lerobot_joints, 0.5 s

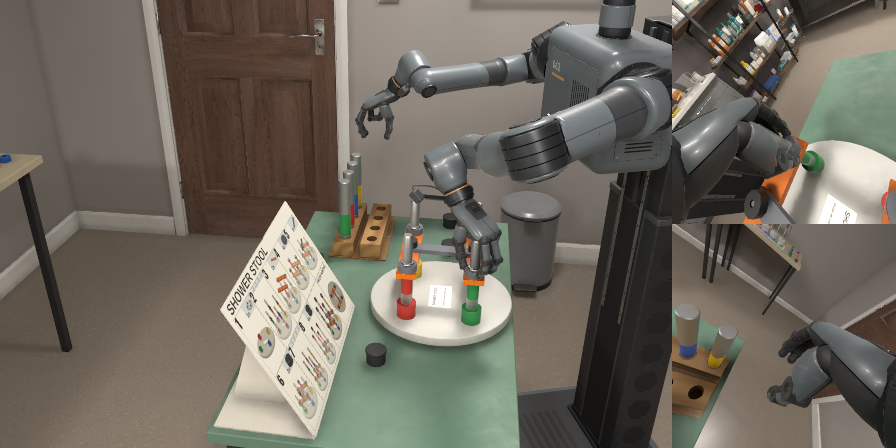R joints -32 63 18 124 37 -65 50, 430 -521 234, 0 -1 -100, 86 -51 0, 49, tips 17 14 124, 26 79 124, 6 80 125, -13 41 67. L joints 77 46 -95 124 96 -99 -141, 353 122 165, 0 0 -100, 56 -83 0, 27, tips 22 -26 123, 26 -70 125, 6 -70 124, -13 -41 57. Torso joints 714. Base. Camera 801 1314 916, -12 -88 -46, -99 15 -3
{"right_j1.pos": -31.6, "right_j2.pos": 63.2, "right_j3.pos": 18.0, "right_j4.pos": 123.6, "right_j5.pos": 37.2, "right_j6.pos": -64.7, "right_j7.pos": 50.3, "right_grip.pos": 51, "right_thumb_x.pos": 16.8, "right_thumb_y.pos": 13.9, "right_thumb_z.pos": 123.6, "right_index_x.pos": 26.5, "right_index_y.pos": 79.1, "right_index_z.pos": 124.4, "right_middle_x.pos": 5.6, "right_middle_y.pos": 80.2, "right_middle_z.pos": 125.0, "right_ring_x.pos": -13.1, "right_ring_y.pos": 40.5, "right_ring_z.pos": 66.6, "left_j1.pos": 77.4, "left_j2.pos": 45.8, "left_j3.pos": -95.1, "left_j4.pos": 124.3, "left_j5.pos": 96.3, "left_j6.pos": -98.8, "left_j7.pos": -141.0, "left_grip.pos": 28, "left_thumb_x.pos": 22.4, "left_thumb_y.pos": -26.3, "left_thumb_z.pos": 123.1, "left_index_x.pos": 25.6, "left_index_y.pos": -70.0, "left_index_z.pos": 124.6, "left_middle_x.pos": 5.6, "left_middle_y.pos": -70.4, "left_middle_z.pos": 124.5, "left_ring_x.pos": -13.4, "left_ring_y.pos": -41.4, "left_ring_z.pos": 57.1, "t1.pos": 713.7, "forward.pos": 0.0, "left.pos": 0.0, "turn_left.pos": 0.0}

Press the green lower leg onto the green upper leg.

{"right_j1.pos": -31.6, "right_j2.pos": 63.2, "right_j3.pos": 18.0, "right_j4.pos": 123.6, "right_j5.pos": 37.2, "right_j6.pos": -64.7, "right_j7.pos": 50.3, "right_grip.pos": 51, "right_thumb_x.pos": 16.8, "right_thumb_y.pos": 13.8, "right_thumb_z.pos": 123.6, "right_index_x.pos": 26.7, "right_index_y.pos": 79.6, "right_index_z.pos": 124.8, "right_middle_x.pos": 5.6, "right_middle_y.pos": 80.0, "right_middle_z.pos": 125.0, "right_ring_x.pos": -13.3, "right_ring_y.pos": 40.6, "right_ring_z.pos": 66.3, "left_j1.pos": 77.6, "left_j2.pos": 45.8, "left_j3.pos": -95.2, "left_j4.pos": 124.6, "left_j5.pos": 96.1, "left_j6.pos": -99.0, "left_j7.pos": -141.4, "left_grip.pos": 31, "left_thumb_x.pos": 22.3, "left_thumb_y.pos": -25.1, "left_thumb_z.pos": 123.1, "left_index_x.pos": 25.6, "left_index_y.pos": -70.9, "left_index_z.pos": 124.5, "left_middle_x.pos": 5.6, "left_middle_y.pos": -71.3, "left_middle_z.pos": 124.4, "left_ring_x.pos": -13.3, "left_ring_y.pos": -41.5, "left_ring_z.pos": 57.0, "t1.pos": 713.7, "forward.pos": 0.0, "left.pos": 0.0, "turn_left.pos": 0.0}
